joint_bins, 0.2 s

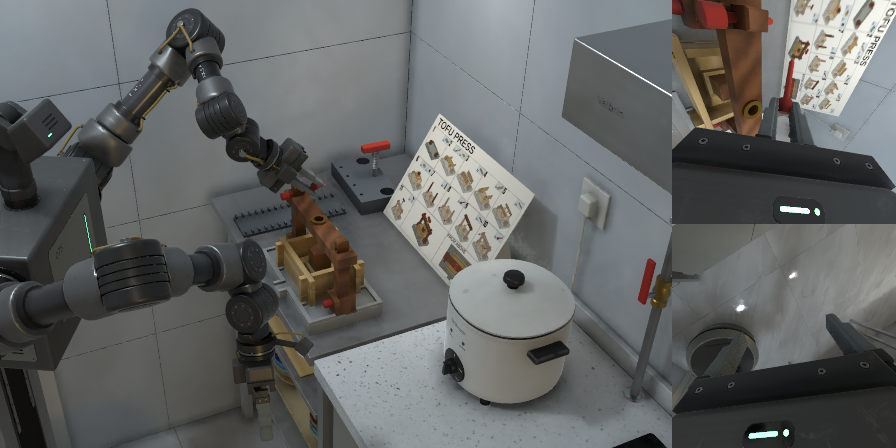R joints 126 17 -130 103 -73 18 150, 548 -266 137, 11 -31 -94, 23 -92 33, 110. L joints 140 32 -126 125 -76 -15 -74, 571 315 260, 68 27 -68, 64 24 73, 16. Torso joints 649. Base. Camera 777 -1365 1316, -8 82 -56, 100 9 0

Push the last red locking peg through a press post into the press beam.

128 128 128 128 128 128 128 255 133 102 126 139 140 126 105 19 129 128 128 128
